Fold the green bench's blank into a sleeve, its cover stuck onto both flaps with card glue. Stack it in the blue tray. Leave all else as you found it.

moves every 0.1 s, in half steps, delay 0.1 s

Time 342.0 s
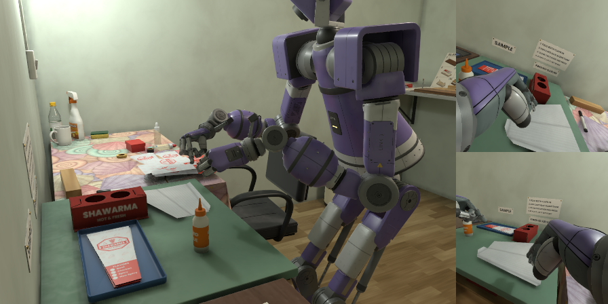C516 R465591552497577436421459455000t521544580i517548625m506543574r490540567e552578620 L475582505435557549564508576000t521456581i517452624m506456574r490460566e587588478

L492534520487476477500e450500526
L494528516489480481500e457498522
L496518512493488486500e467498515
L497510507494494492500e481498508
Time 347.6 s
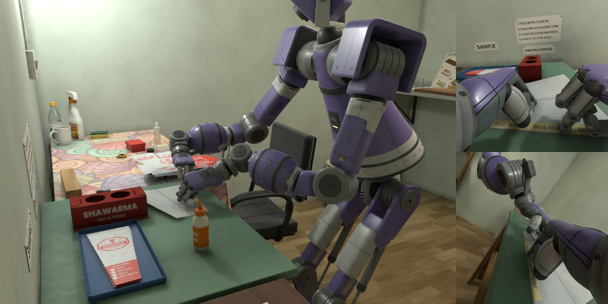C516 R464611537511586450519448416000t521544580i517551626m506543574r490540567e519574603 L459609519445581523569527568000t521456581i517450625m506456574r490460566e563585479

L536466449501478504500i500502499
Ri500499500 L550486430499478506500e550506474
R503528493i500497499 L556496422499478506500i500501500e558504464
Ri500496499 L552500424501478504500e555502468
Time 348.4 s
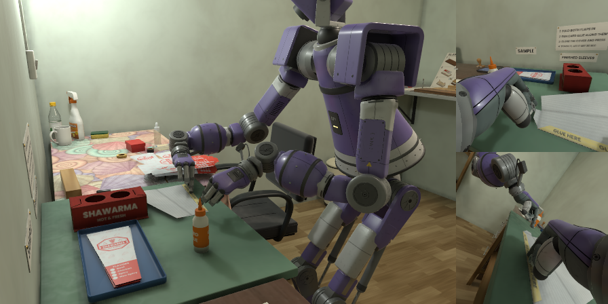C516 R464611537511586449519448417000t521544580i517550625m506543574r490540567e518574603 L477603493436577507546531584000t521456581i517452625m506456574r490460566e581587470

Ri501494498 L503520491
Ri501495498 L498510497
hold
Ri501494498
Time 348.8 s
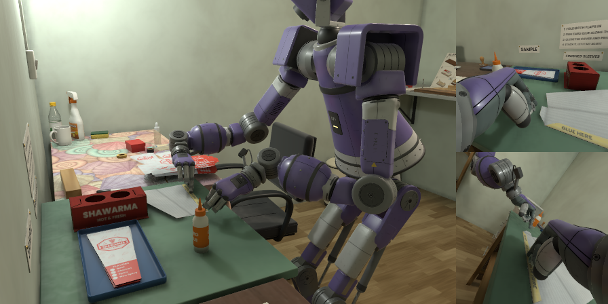C516 R464611537511585449519448417000t521544580i517551625m506543574r490540567e518574603 L479606491436576506545531584000t521456581i517452625m506456574r490460566e584587469

Ri500496499
Ri500495499
Ri501493497 L496502498
Ri501491497
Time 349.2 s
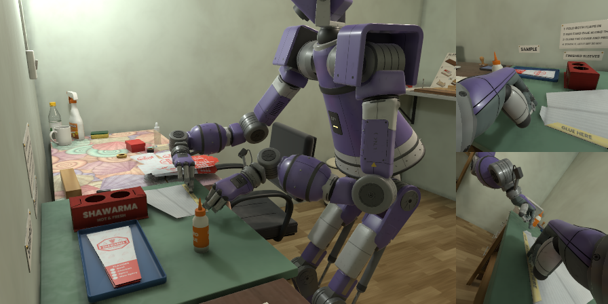C516 R464611537511586449519448417000t521544580i517551625m506543574r490540567e518574603 L479607491436576506545531584000t521456581i517452625m506456574r490460566e584587469

Ri501492497 L496504498
Ri501491497
hold
Ri501492497
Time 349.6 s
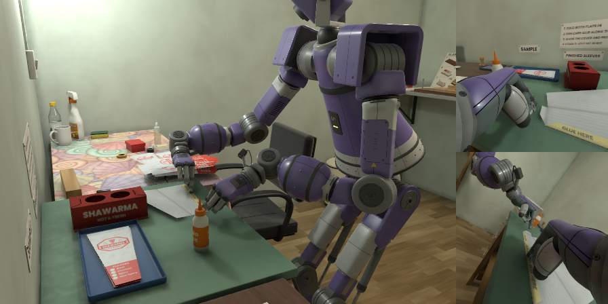C516 R464611537511586449519448417000t521544580i517548625m506543574r490540567e518574603 L478607491436576506545531584000t521456581i517452625m506456574r490460566e584587469

Ri501493498 L496506501
L496516501
Ri501492497 L497524499
L497524499
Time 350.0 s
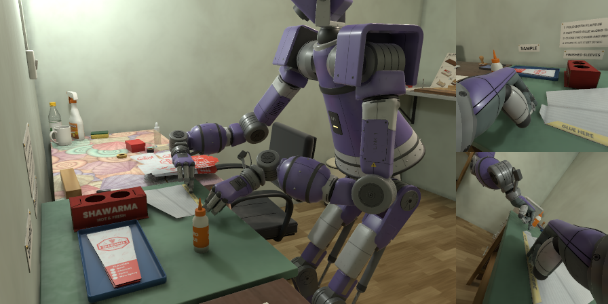C516 R464611537511586449519448417000t521544580i517548625m506543574r490540567e518574603 L478609491436576506545531584000t521456581i517452625m506456574r490460566e584587469

L497518502
L493510507
L491508511
L489506512
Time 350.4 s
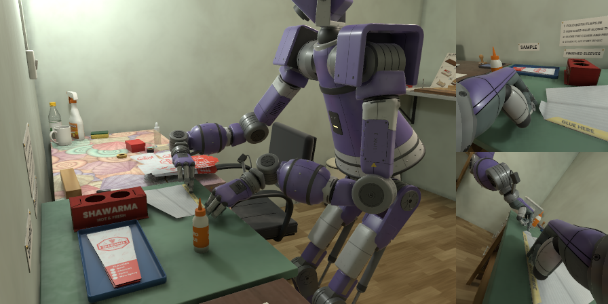C516 R464611537511586449519448417000t521544580i517548625m506543574r490540567e518574603 L478611492435576505544532584000t521456581i517451625m506456574r490460566e584587470

L491502511
L494498509i500503499
L493494507e488500501
L491490508
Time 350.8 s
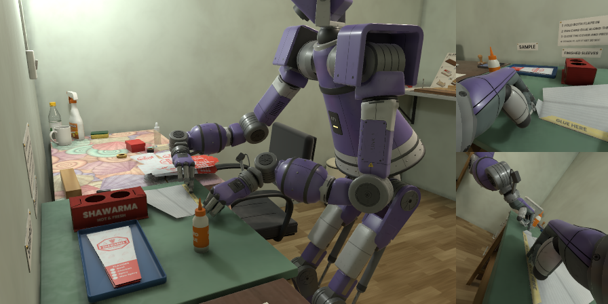C516 R464611537511586449519448417000t521544580i517548624m506543574r490540567e518574603 L477610494436576506545531584000t521456581i517451625m506456574r490460566e583587472

L489492509i500502499
Ri501493497 L491494511
L492496513i500501500
L492500513i500502499
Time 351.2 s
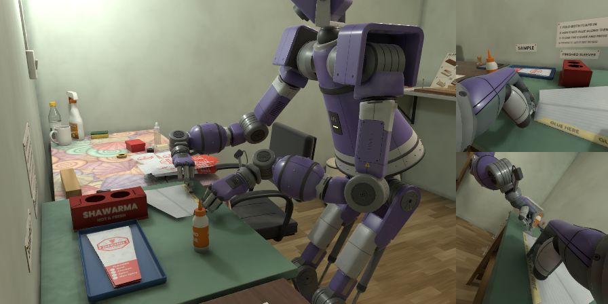C516 R464611537511586449519448417000t521544580i517548624m506543574r490540567e518574603 L476608496436576506545531584000t521456581i517453624m506456574r490460566e581588473

L491504511
L491508508
L494512506i500501500
L497516502
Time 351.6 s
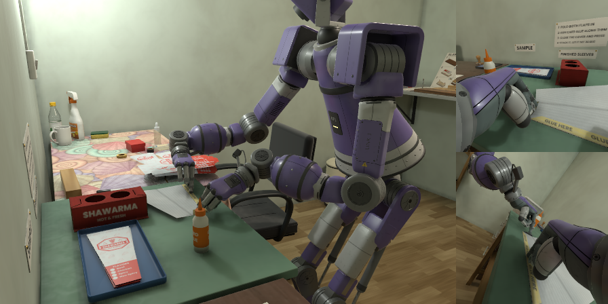C516 R464611536511586449519448417000t521544580i517547624m506543574r490540567e518574603 L474609498436576506545531584000t521456581i518455623m506456574r490460566e579588475

Ri501494497 L499518498
Ri501494497 L499520496i500498501
Ri501495497 L499526496
L499532496
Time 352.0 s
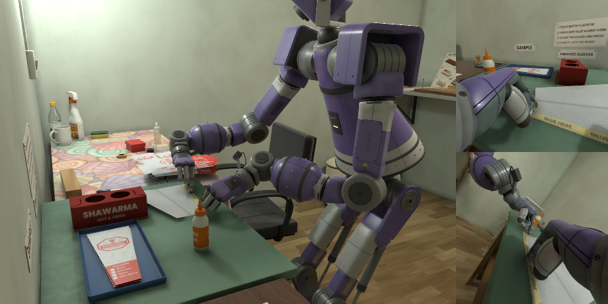C516 R464611536511586449519448417000t521544580i517547624m506543574r490540567e518574603 L474610498435575506544532584000t521456581i518455623m506456574r490460566e580588475

Ri501496498 L498534497i499497501
L498534497
R503518501i500497498 Li499496501
R503500501i500497498 Li499496501
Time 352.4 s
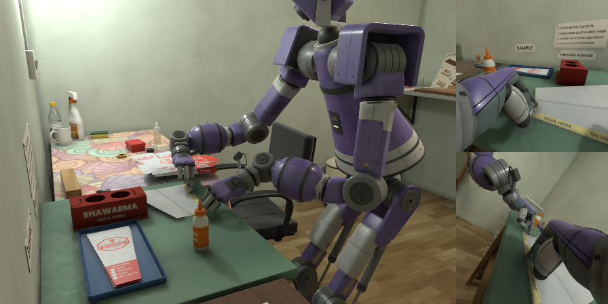C516 R464611537510586449519448416000t521544580i517548624m506543574r490540567e518574602 L474610498434575506544532584000t521456581i518455624m506456574r490460566e580588475

R503474501i500498499
R500442500 Li498492502
R497424499i499503501 Li497491503
R497426499
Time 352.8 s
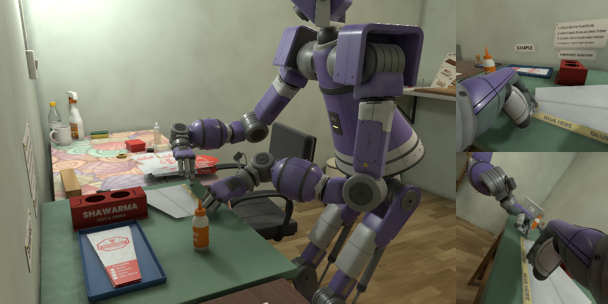C516 R465602537511587451519450416000t521543580i518544623m506543574r490540567e519574605 L474610498434575506544532584000t521457580i518455623m506456574r490460566e580588475

R497448499i499504502 Li498494502
R496476498i500502501 Li498493502
Ri500502501
Li498492502
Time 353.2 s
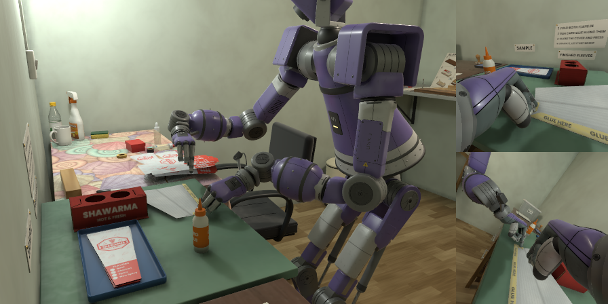C516 R464593537511587451519450415000t521544580i517548624m506543574r490540567e518572607 L474610498434575506544532584000t521456581i518455624m506456574r490460566e580588475

R497502499
hold
L498524494
L498506494e493498497
L498478494i497491503e489498495
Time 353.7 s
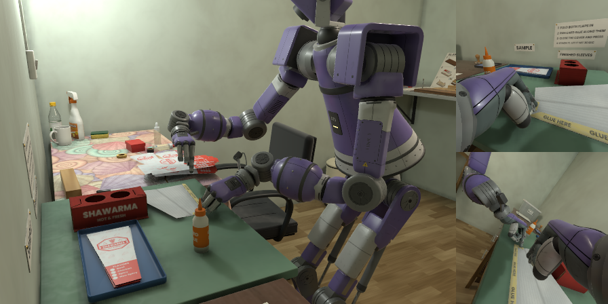C516 R464593537511586451519450416000t521544580i518547624m506543574r490540567e518572607 L474610498434575506544532584000t521456581i518454624m506456574r490460566e580588475

L498446494e488498496
L499424498i499499500e486498500
L501426502i501505499e483498504
L501448502e486498504
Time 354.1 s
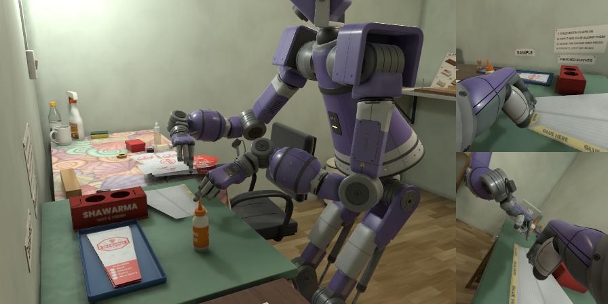C516 R464593537511586451519450416000t521544580i518547624m506543574r490540567e517572607 L474599498436576506545531584000t521456581i516448626m506456574r490460566e578588474

L500478500
hold
L500502500
Li500499500
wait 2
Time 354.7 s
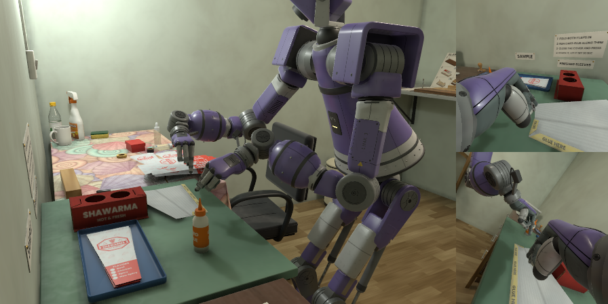C516 R464593537511586451519450416000t521544580i518547624m506543574r490540567e518572607 L474594498436576506545531584000t521456581i518454624m506456574r490460566e576588475

R502502499 L503500501
Li499498501
R500502500
hold
hold
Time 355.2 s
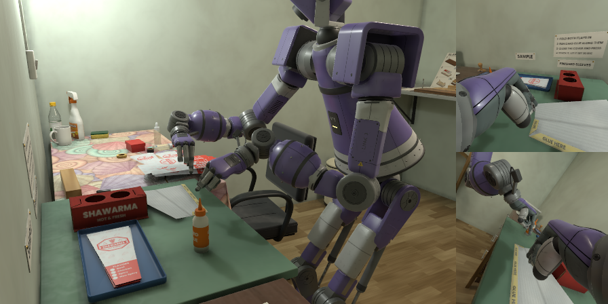C516 R464594537511586451519450416000t521544580i518547624m506543574r490540567e518572607 L474594498436576506545531584000t521456581i517453624m506456574r490460566e576588475

hold
Lt500500507i499491502m500500504r500500501
Lt498509529i499473505m499497521r500502513
Lt496533542i502455502m498477542r499490539
Lt495551534i504457499m498445545r497454554
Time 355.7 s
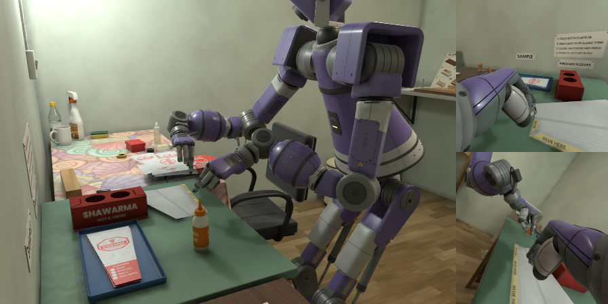C516 R464594537511586451519450416000t521544580i518547624m506543574r490540567e518572607 L474594498436576506545531584000t520458599i516434628m506456588r490462574e576588475

Lt497545515m499448528r498436541
Lt498527500i503481495m500464508r499445516
Lt499511498m500482500r500476501
Lt499506499i501493498r500490498
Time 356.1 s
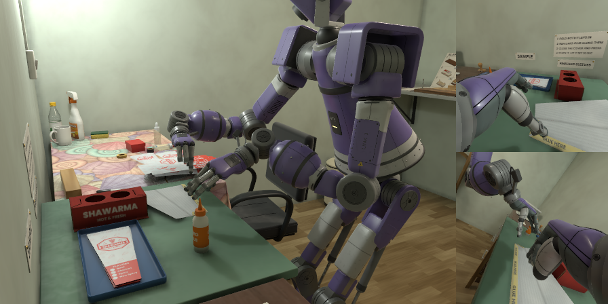C516 R464594537511586451519450416000t521544580i518547624m506543574r490540567e518572607 L474594498436576506545531584093t515508624i520400626m504401625r488399623e576588475

Lm500495500
hold
R498500501 L502500496500498500500t500493502i500503501m500503500r500501499
R492498510499504498500 L510500483505496504500t500490502i500510501m500508500r500508500
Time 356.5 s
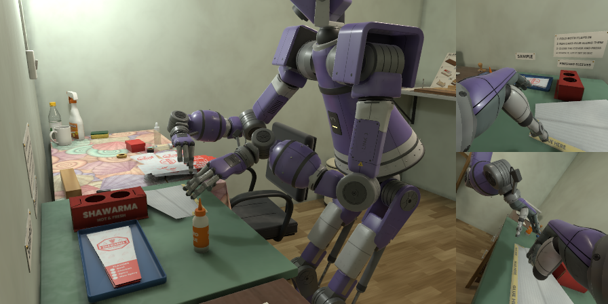C516 R464594537511586451519450416000t521544580i518547624m506543574r490540567e518572607 L475594498436576506545531584096t515512623i521395624m504394625r487394622e576588475

R486496522497508495500 L518498466508494509500t500491501i500511501m500511500r500511500
R480494531497510492500 L529496447513492513500i500504500m500504500r500505500
R472492538496512491500 L535492433517490518500t500497500i500501500m500504500r500504500e559490451
R466490547495516489500 L541492422519490521500t500492501i500504500e569482441
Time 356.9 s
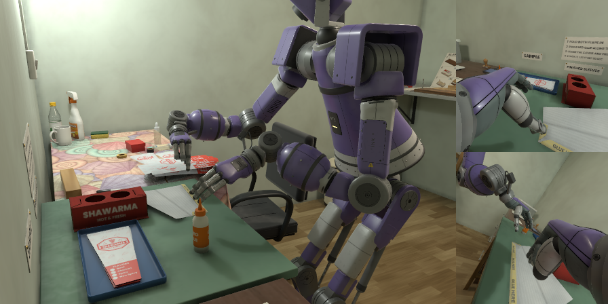C516 R461593541512585449512448416000t521544580i518547624m506543574r490540567e517571608 L479593489430571508538528588083t515502624i521404626m504403626r488403622e582587471

R462490555494518487500 L543492413523488523500t500499500i500501500m500502500e576476441
R460488558494520487500 L546492411523486523500t500494500i500502500m500501500e580472446
R460488556494520487500 L546494414522486522500t500503500i500498500m500501500e575468454
R457488558494520487500 L546494414522486522500t500503500e573464458
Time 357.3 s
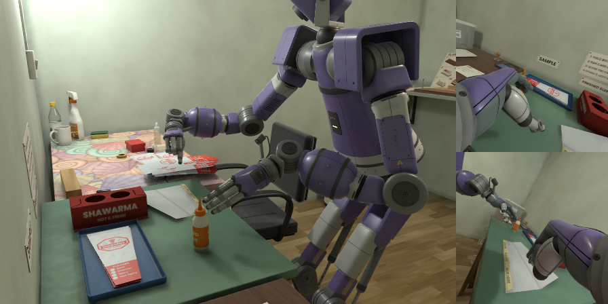C516 R453590553512581443496443418000t521544580i518547624m506543574r490540567e516569611 L487591472419558512527518595076t515497625i521407626m504405625r488405622e598583459

R459488557492518488500 L543494413521486524500e569460463
R462488555494518487500 L536500418521486524500
R462488555494518487500 L529508421523486523500
R466490547495516489500 L505524439518490517500
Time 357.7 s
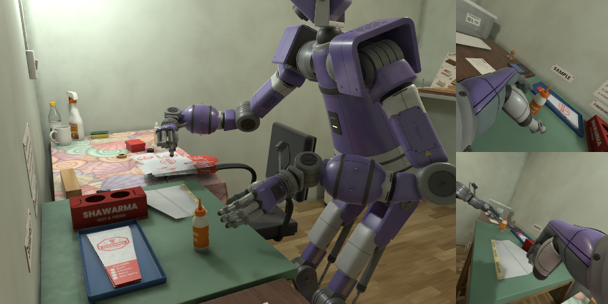C516 R445587564511577437480440423000t521544580i518547624m506543574r490540567e514565614 L495589454410541512516506599080t515501625i521406626m504406625r488405622e612575451

R472492538497514492500 L483536463509494511500
R480494531498510494500 L470538484503496505500e474520515
R484496523497508495500 L473530496e473518511
R492498510 L485516503
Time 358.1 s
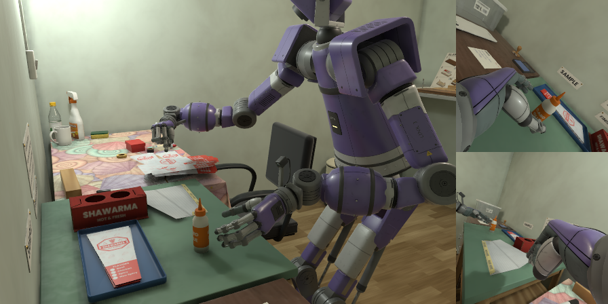C516 R439586572510575434469440426000t521544580i518547624m506543574r490540567e511562615 L492596447407534511512500599080t515501625i521406626m504406625r488405622e613575453

R498500504
L500502500
hold
L497500499i500501500m500502500r500502500
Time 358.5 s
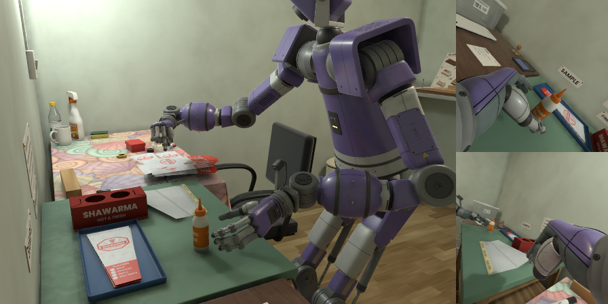C516 R439585573510574434468439427000t521544580i518547624m506543574r490540567e510562616 L490597447407534511511500599080t515501625i521406626m504406625r488405622e611577453

L487504502t500494500i500507500m500508500r500508500
L473510503t500490500i500510500m500512500r500512500
L462514504i500510500m500512500r500512500
L457516505t500491500i500510500m500512500r500512500
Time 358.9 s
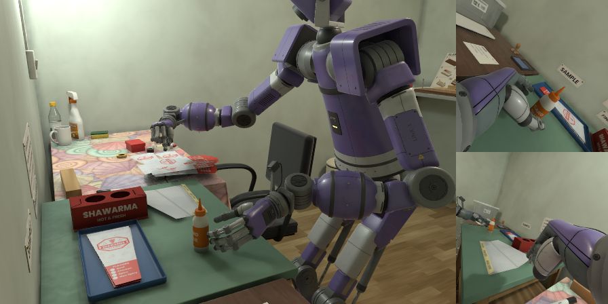C516 R439585573510574434468439427000t521544580i518547624m506543574r490540567e510562616 L487599448407534511511500599064t515494625i521414626m504415626r488415622e608578454

L465514505t500492500i500510500m500512500r500512500
L475508502t500491500i500511500m500512500r500512500e476506500
L488504501t500491500i500512500m500506500r500505500
Lt500490500i500507500m500505500r500505500
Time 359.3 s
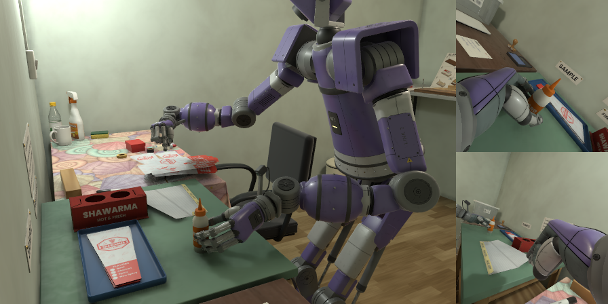C516 R439585573510574434468439427000t521544580i518547624m506543574r490540567e510562616 L480601448407534511511500599041t515484625i521426626m504429626r488429622e601581456

Lt500498499i500503499
L500500500t501491498i500507498m500506499r500509500
Lt501483496i500512497m500508498
Lt502477494i500513496m500509497
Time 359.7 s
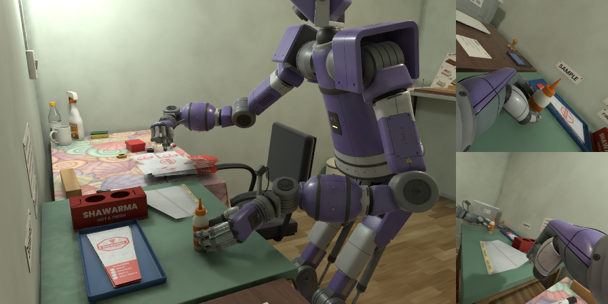C516 R439585573510574434468439427000t521544580i518547624m506543574r490540567e510562616 L480601448407534511511500599031t515479624i521433625m504433626r488435622e600581456

Li500512497r500504499
Lt501477494i499512497m500508498
Lt501478495r500504498
Lt500480495
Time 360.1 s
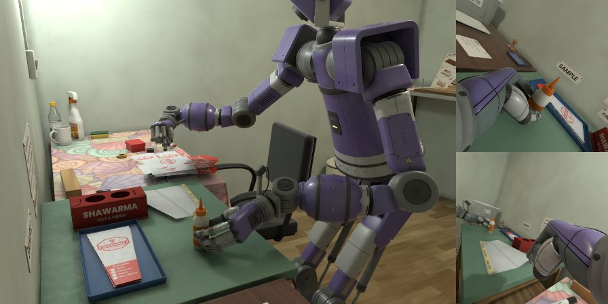C516 R439585573510574434468439427000t521544580i518547624m506543574r490540567e510562616 L480601448407534511511500599029t516478624i521434625m504434626r487437622e600581456

Lt500483496i500510498m501507498r500502499
Lt499486497i500508498m501505498r501500500
Lt499490498i500506499r500499500
Lt498492499i500505499m500504499
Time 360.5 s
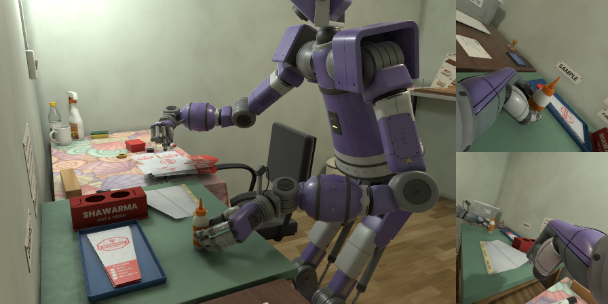C516 R439585573510574434468439427000t521544580i518547624m506543574r490540567e510562616 L480601448407534511511500599030t516479624i521434626m504434626r488438621e600581456

Lt498494499i500504499r500499500
Lt499494499i500503499m500503499
L500498500t499495499i500502499
L500482500t500495499
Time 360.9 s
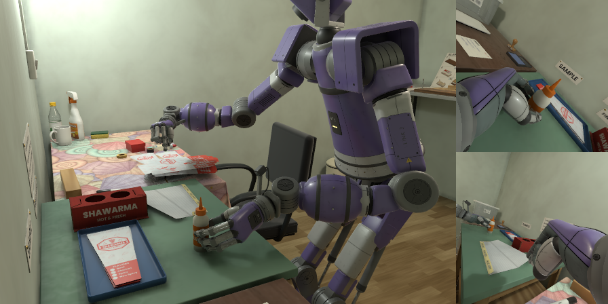C516 R439585573510574434468439427000t521544580i518547624m506543574r490540567e510562616 L480601448407534511511500599031t515481625i521434625m504434626r488437621e600581456

L499464503t500491499i500503500
L498450508493504500500t501487498i500505499m500504498r500501500
L497446517484510498500t501483497i500507499m500505498e497488473
L495456521472520497500t501487497e497482463
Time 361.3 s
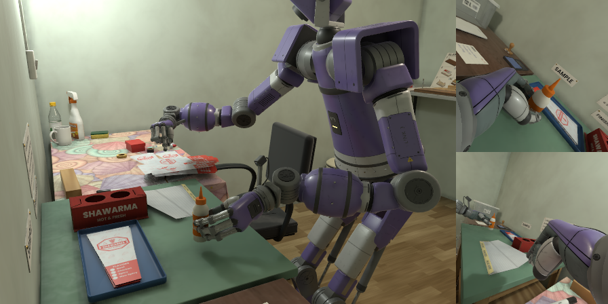C516 R439585573510574434468439427000t521544580i518547624m506543574r490540567e510562616 L480593450407535511513503599031t514480624i521434626m504434626r488437621e600580454

L493466522460526498500t501488498i499506498e501476458
L492474524453530498500t501490498i499505498e501474458
L492476527453530498500t501492499i499504499e499474460
L493480529455530497500i500504499m500505498e496476462
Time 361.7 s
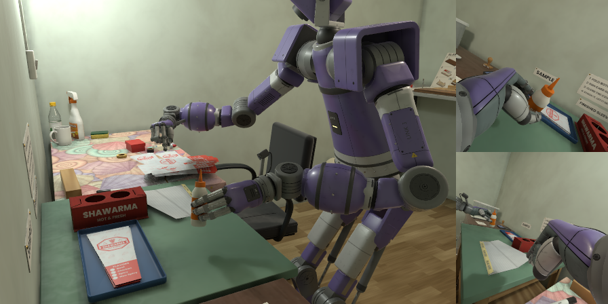C516 R439585573510574434468439427000t521544580i518547624m506543574r490540567e510562616 L478587455410541517531531590030t515480624i521434625m504434626r488437621e600576446

L492480532455530497500t501488498i500506499e493474461
L492482532452530496500e488472460
L491482533452530496500i500505499e485468460
L491482533455530497500t500489498r500501500e482468459
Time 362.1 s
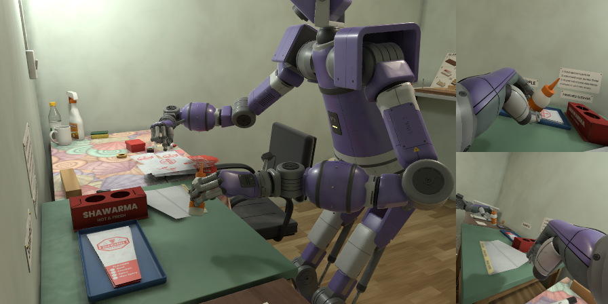C516 R439585573510574434468439427000t521544580i518547624m506543574r490540567e510562616 L477583462416550520549557566031t515480624i521434626m504434626r488437621e598570438

L492480532455532497500
L492482532453532495500i500504499
L492482532455530497500t500490499
L492486534455530497500
